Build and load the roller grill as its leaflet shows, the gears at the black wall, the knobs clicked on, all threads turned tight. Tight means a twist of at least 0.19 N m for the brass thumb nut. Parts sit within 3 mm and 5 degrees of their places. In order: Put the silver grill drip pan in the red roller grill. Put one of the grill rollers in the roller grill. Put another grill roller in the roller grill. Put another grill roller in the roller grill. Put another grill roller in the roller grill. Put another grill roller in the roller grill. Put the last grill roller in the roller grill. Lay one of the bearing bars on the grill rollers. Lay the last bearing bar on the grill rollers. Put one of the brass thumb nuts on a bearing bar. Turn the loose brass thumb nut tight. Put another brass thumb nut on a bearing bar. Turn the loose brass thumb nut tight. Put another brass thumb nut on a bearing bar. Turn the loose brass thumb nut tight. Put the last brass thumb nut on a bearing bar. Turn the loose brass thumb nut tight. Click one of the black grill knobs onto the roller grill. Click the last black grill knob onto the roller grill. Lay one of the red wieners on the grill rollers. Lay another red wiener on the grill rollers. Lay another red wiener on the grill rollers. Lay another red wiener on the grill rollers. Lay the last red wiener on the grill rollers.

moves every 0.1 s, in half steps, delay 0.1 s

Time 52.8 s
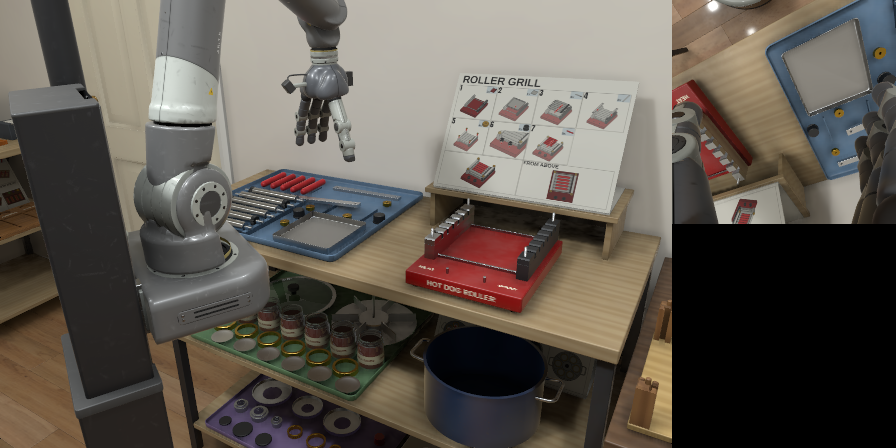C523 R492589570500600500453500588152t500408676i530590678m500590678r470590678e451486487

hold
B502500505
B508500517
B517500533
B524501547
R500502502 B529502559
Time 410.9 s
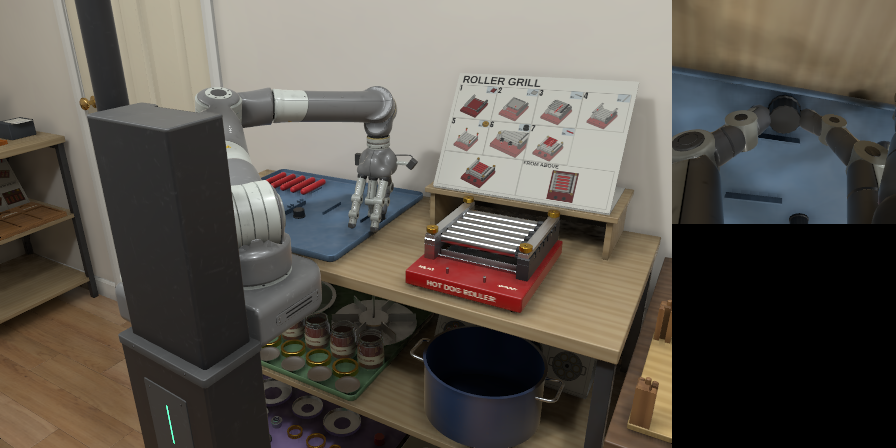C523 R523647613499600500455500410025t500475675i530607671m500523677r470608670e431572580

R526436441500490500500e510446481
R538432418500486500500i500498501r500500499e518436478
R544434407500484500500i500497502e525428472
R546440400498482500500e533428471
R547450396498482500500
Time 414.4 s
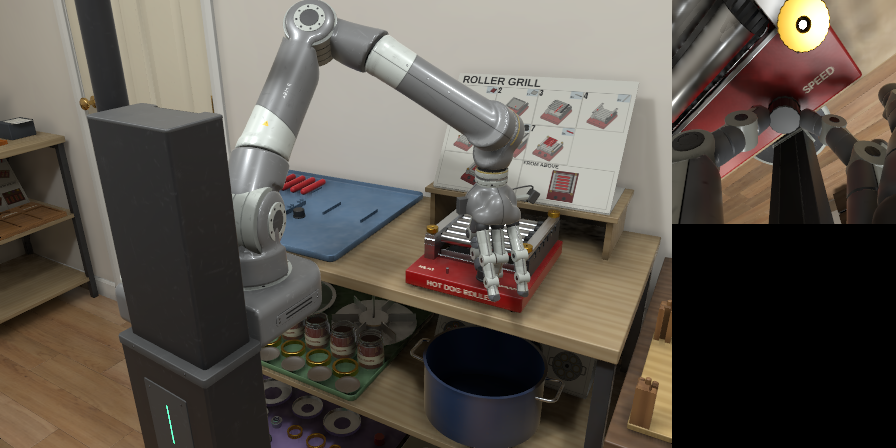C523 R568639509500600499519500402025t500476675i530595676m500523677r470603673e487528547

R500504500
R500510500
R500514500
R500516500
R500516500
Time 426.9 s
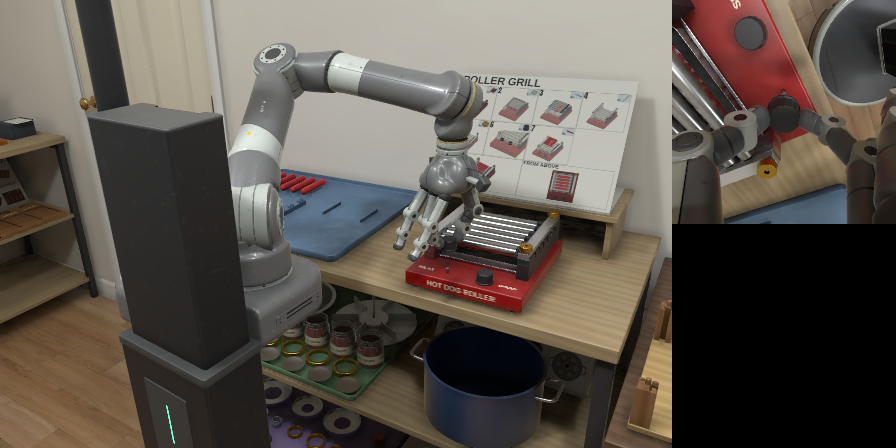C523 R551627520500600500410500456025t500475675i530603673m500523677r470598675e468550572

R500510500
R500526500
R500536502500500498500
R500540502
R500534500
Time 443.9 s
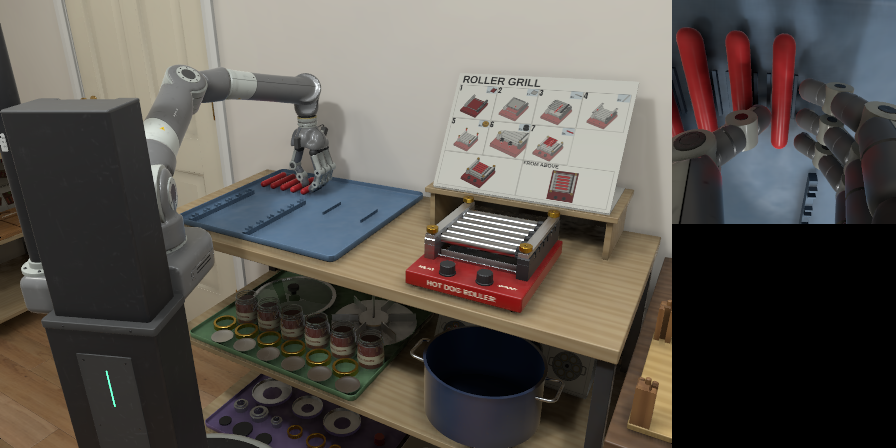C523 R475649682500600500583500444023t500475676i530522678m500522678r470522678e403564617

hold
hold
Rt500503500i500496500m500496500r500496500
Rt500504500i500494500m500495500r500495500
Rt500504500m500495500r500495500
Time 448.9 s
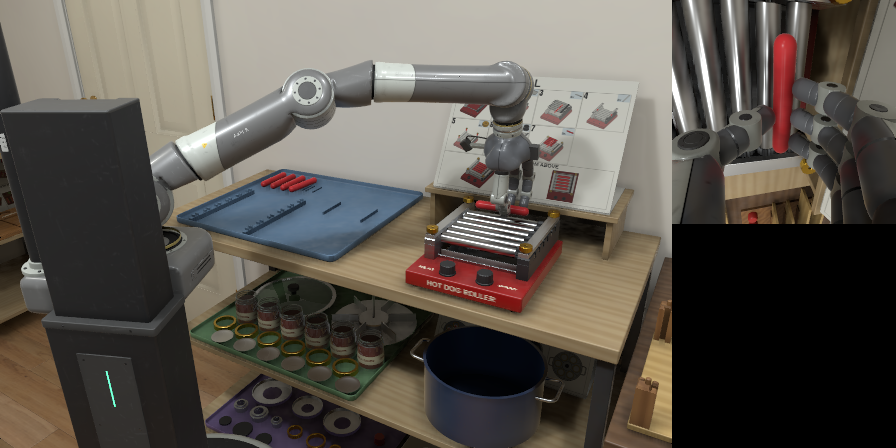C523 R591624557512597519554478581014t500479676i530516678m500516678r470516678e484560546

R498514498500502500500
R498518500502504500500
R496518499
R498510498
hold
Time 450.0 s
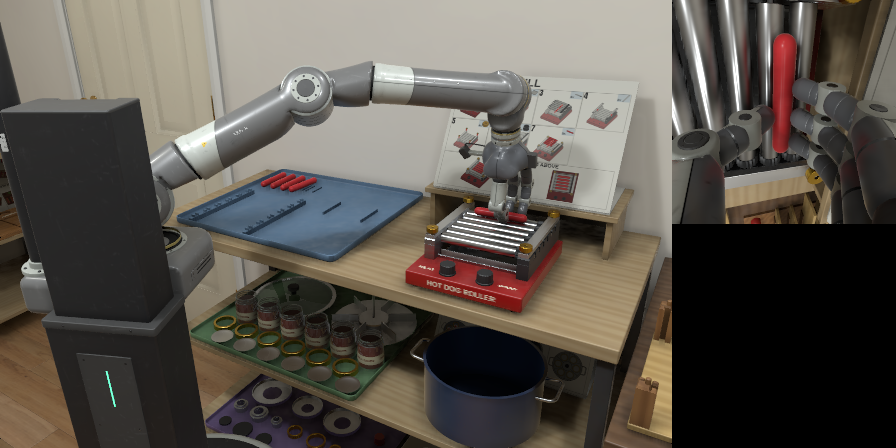C523 R591628557513597519556477580015t500479676i530516679m500517678r470517678e483558547

Rt500496500i500504500m500504500r500504500
Rt500494500i500508500m500507500r500507500
Rt500497500
Rt500498500
hold
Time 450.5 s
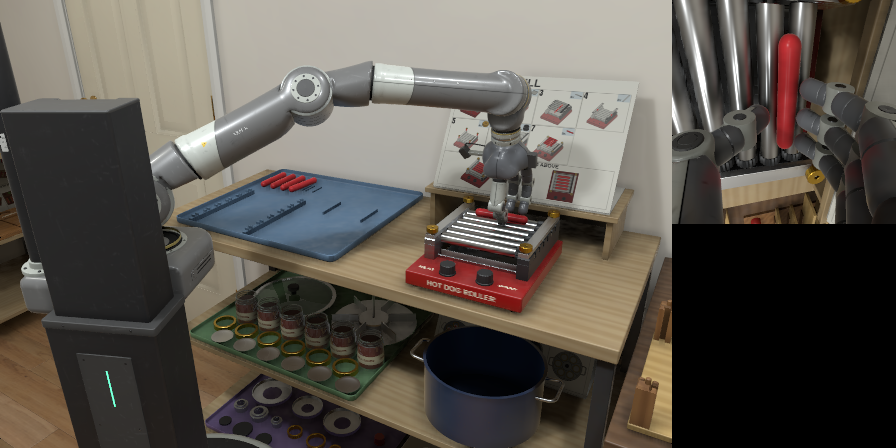C523 R591628557513597519556477580027t500474676i530525679m500524678r470524678e483558547

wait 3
R498494500i500499500
R498478500
R492462502
R473452506
R460452513
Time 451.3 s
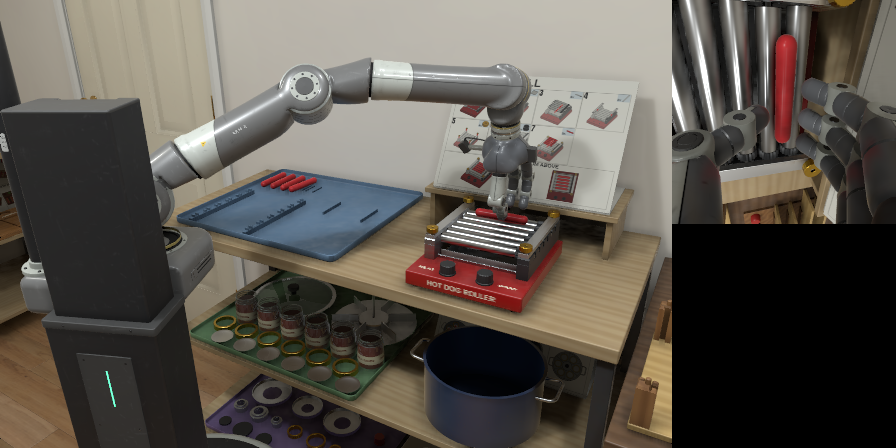C523 R590624557513597520556477580027t500474676i530524679m500524678r470524678e482557547

R460462515
R473480508
R488494502
hold
hold
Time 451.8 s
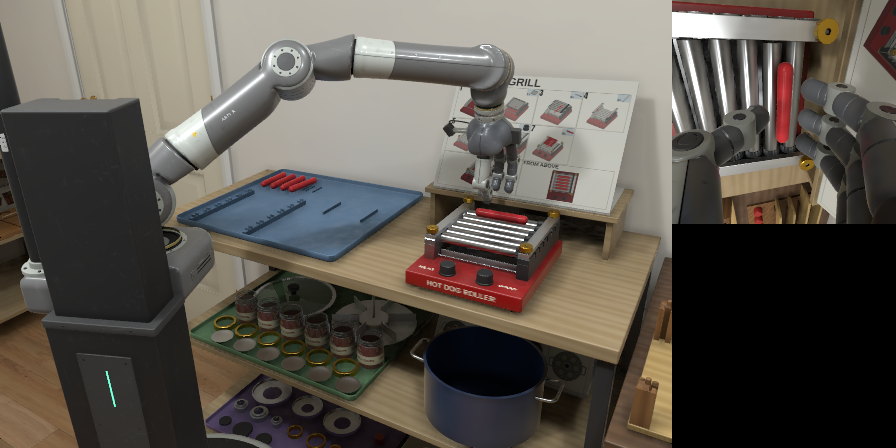C523 R582616559513597520555476580027t500474676i530524679m500524678r470524678e475545551

R500500500
R495500503498502500500t500502499i500498499m500499499r500498499
R480500512498506500500t500505499i500496499m500497499r500497499
R463498526498512500500t500502500i500498500m500499500r500499500e463470537
R443496541498518500500t500504499i500497500m500498500r500498500
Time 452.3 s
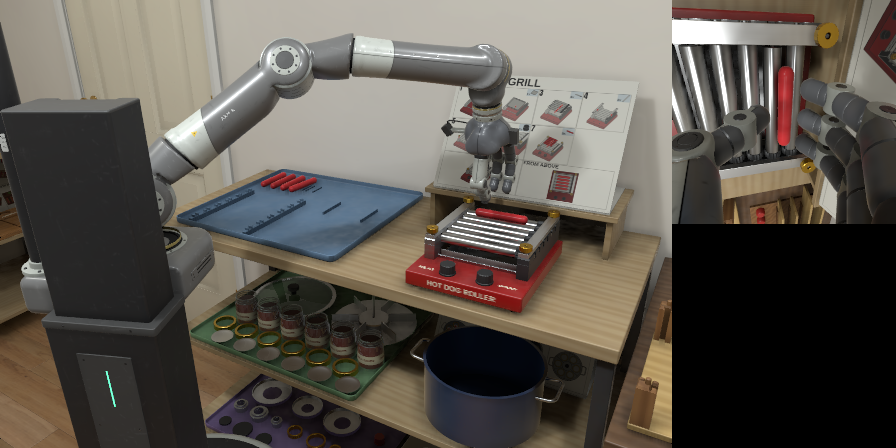C523 R581616560513597519557477579025t500475676i530523678m500523678r470523678e473544553

R426500557497524503500t500499500i500501500m500500501r500500501
R414502567497528503500
R408504575495532505500
R406506577495532505500
R409508581495532505500e419478554
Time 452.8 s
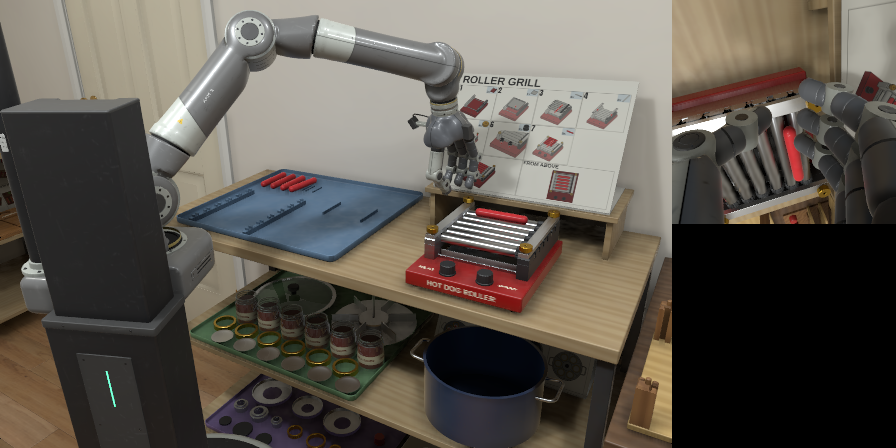C523 R561617576515598513575480563023t500476675i530522678m500523679r470523679e453531567

R411510582497530505500e425486553
R412512584497530507500
R414512584497532507500
R414514586497532505500
R417516589497530505500
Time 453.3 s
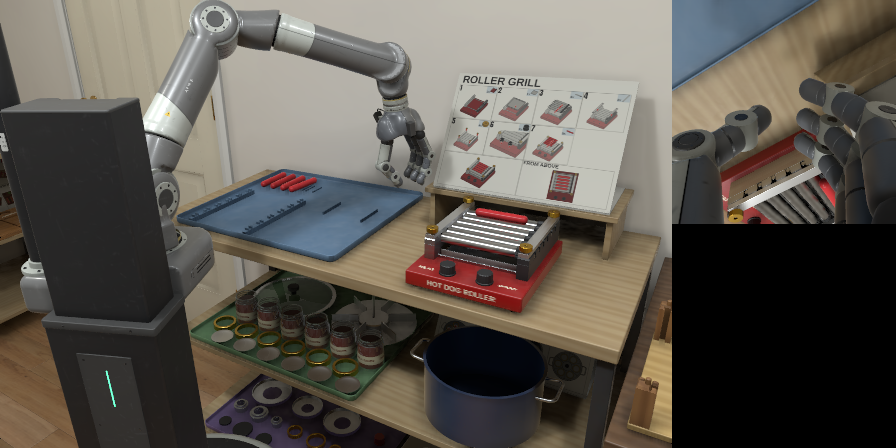C523 R536620599514599507591485538024t500476675i530522678m500523679r470523679e432527580

R419518589497530507500
R421520588497530507500e446524546
R421520588499530506500e446528546
R422520592499530506500
R425522592499530504500
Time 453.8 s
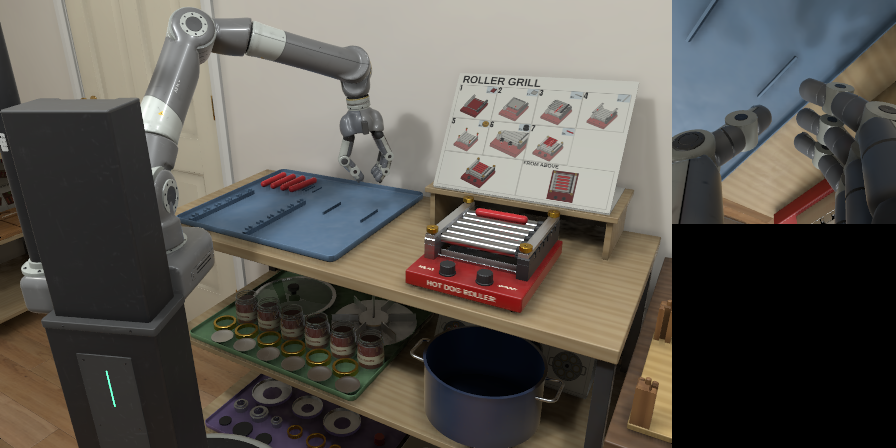C523 R514625624510599501599490510024t500476675i530522678m500523679r470523679e416531593

R425524592501530504500
R425522592501528506500
R428524593501528506500
R430526595501530506500
R428526593501530506500
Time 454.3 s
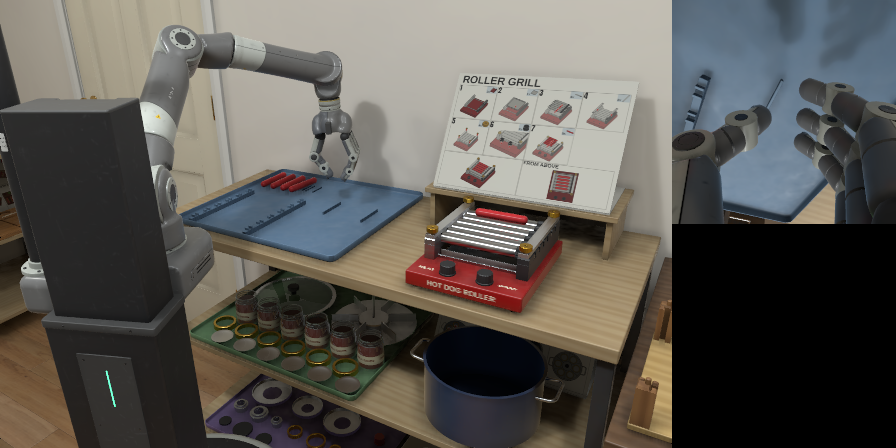C523 R494631650506600499598494482024t500476675i530522678m500523679r470523679e406541604

R430526593503528503500e473552534
R430526593503528503500e476556534
R431524590503528505500
R439522580503524503500r500500499
R452518563503520503500
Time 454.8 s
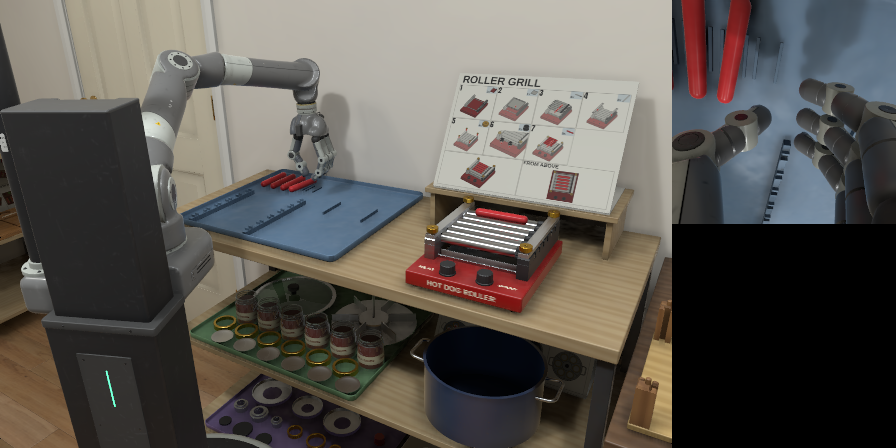C523 R475638676502600498589498455024t500476675i530522678m500522679r470523679e400556613

R465512546503514503500
R481506527502508502500
R492502512
hold
hold
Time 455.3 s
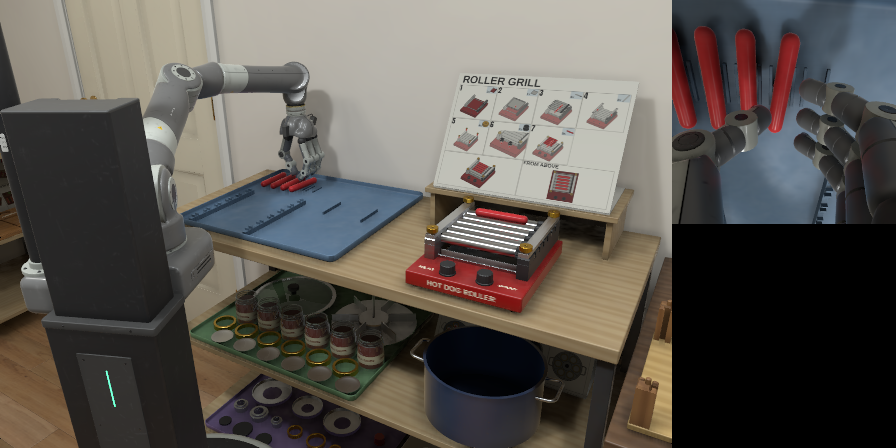C523 R467641688500600499583499445024t500476675i530522678m500522679r470522678e400563616

hold
hold
R500512498
R502524498
R500534498502502500500
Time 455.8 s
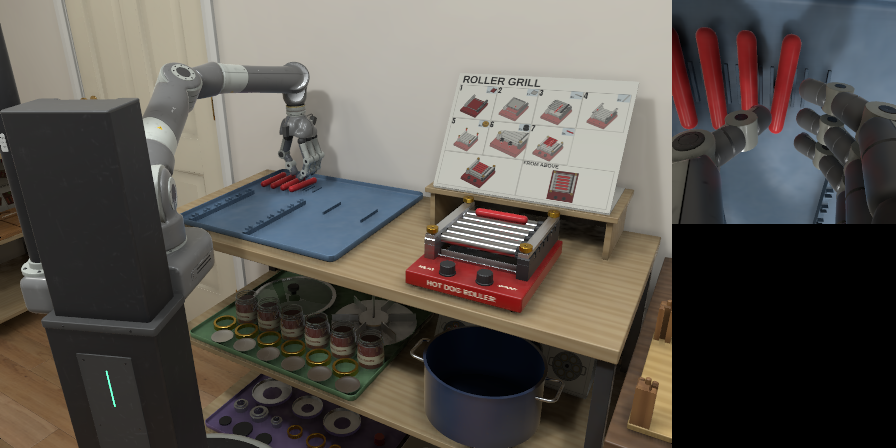C523 R467642688500600500583500445024t500476675i530522678m500522679r470522678e400563616

R500536498
R500532498500500500500
R502524500
R500514500
Rm500501500
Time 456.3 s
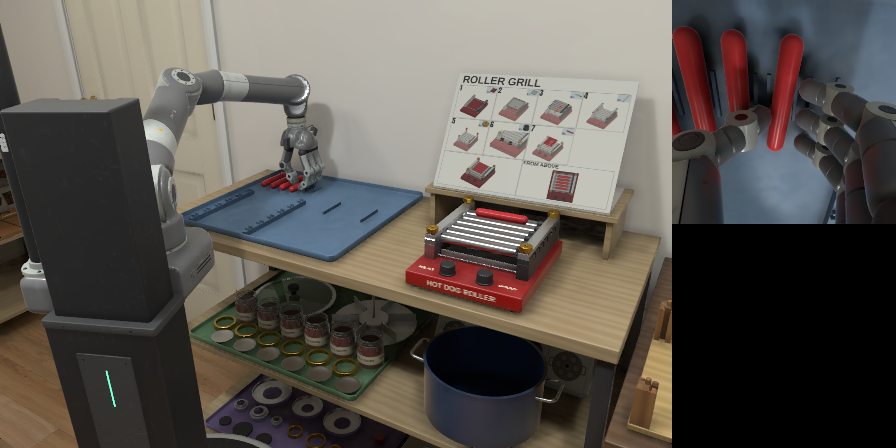C523 R467650687500600500583500444022t500476675i530522678m500521678r470522678e399566617

Rt500499501m500502500
hold
Rt500502501i500497500m500497500r500497500
Rt500503501r500496501
Rt500504501i500496501m500496501
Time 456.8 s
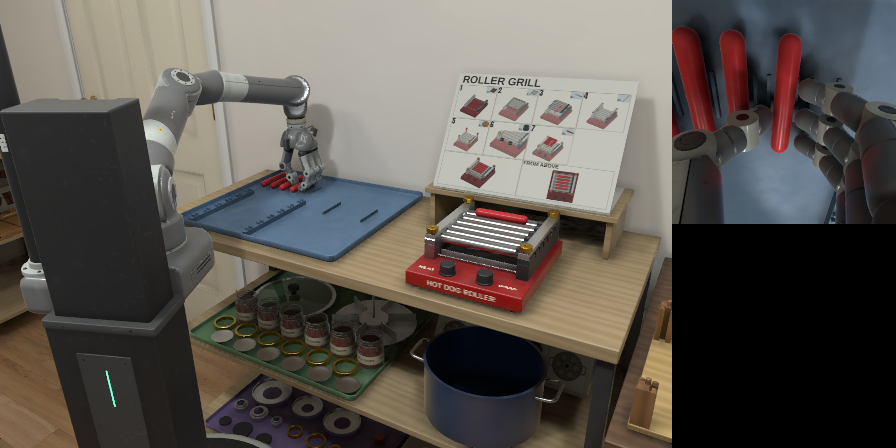C523 R467650687500600500583500444020t500477675i530521677m500521677r470522678e399566617

Rt500501500i500497501m500496501r500495500
Rt500499500i500502501m500502501r500494500
Ri500502500m500502500r500494500
Rt500503499i500499499m500498499r500499499
Rt500506498i500496499m500496499
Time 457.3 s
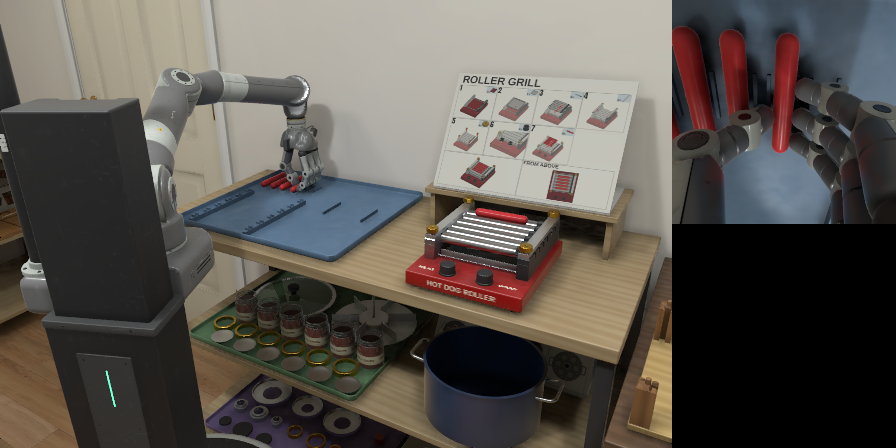C523 R467651687500600500583500444016t500478676i530518678m500518678r470516679e399566617

Rt500509497i500495499m500495499r500498498
Rt500509497i500495499m500495499
Rr500496499
hold
hold
R503484497
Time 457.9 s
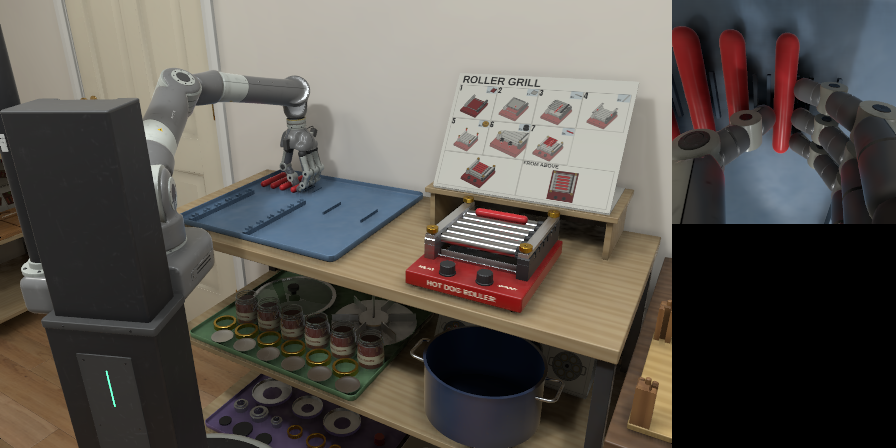C523 R467651687500600500583500444014t500480676i530517678m500517678r470517678e399566617

R509468492500496500500
R528458469500490498500
R550458444498482498500e509464484
R568460426498476498500
R576464416497472497500
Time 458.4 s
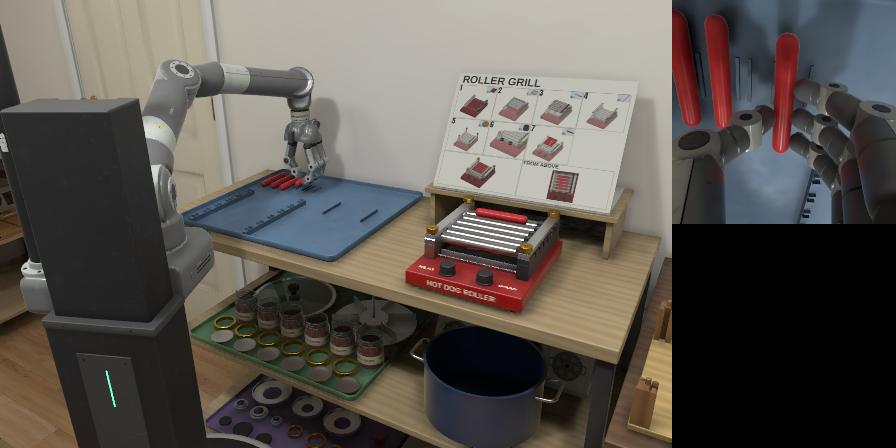C523 R473643681501600500587499451014t500480676i530517678m500517678r470517678e400559615

R579468412497470497500
R579470412499470496500
R580470413499472496500
R579470412497472495500e533464473
R579472412497470495500e533466473
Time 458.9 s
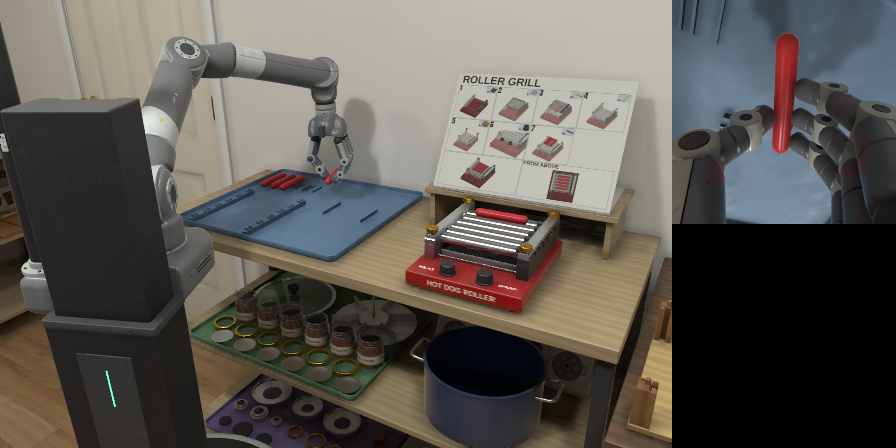C523 R494634656505600500597496477014t500480676i530517678m500517678r470517678e408546606

R579474412499470494500e538466467
R579474412499472496500e543466464
R579474412499472496500e547470463
R581476411501470494500e547472461
R579476410501470496500
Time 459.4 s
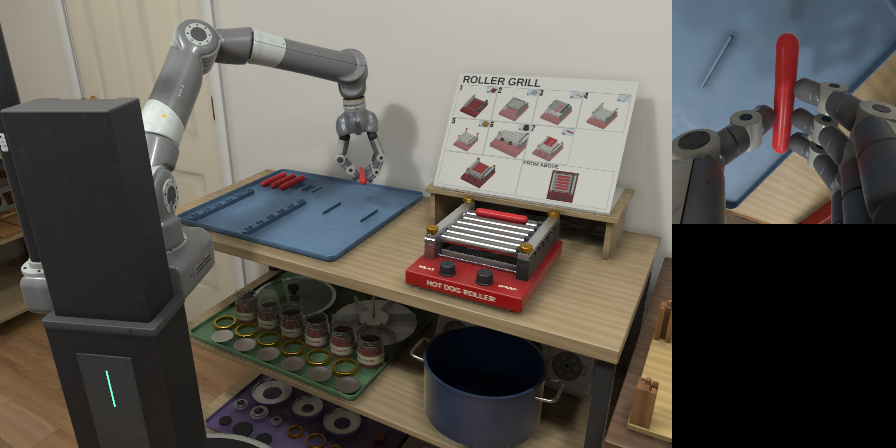C523 R516627631509600501599491505014t500480676i530517678m500517678r470517678e419536597

R579476410501472496500
R581478411501472494500
R581480411501470494500
R581482409501470496500
R583484409501472496500
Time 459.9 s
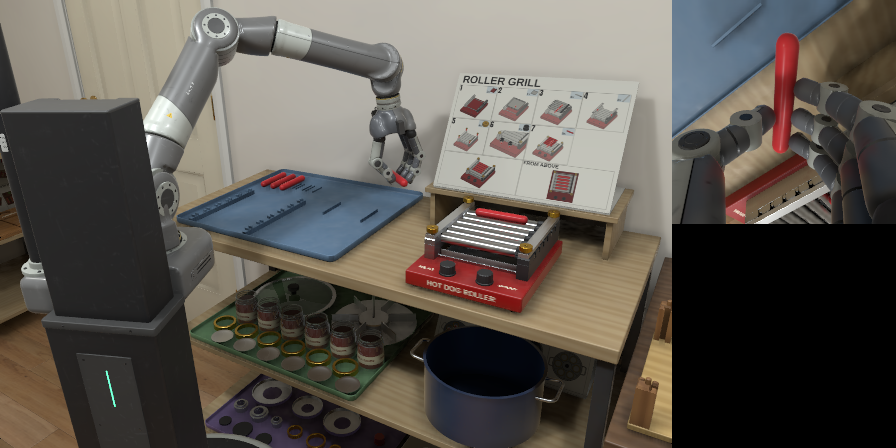C523 R537621606513599505593486533014t500480676i530517678m500517678r470517678e434531584

R583486409501472496500
R581488409503470495500e566510455
R581492409503470495500
R581496409503470495500
R583498409503470495500
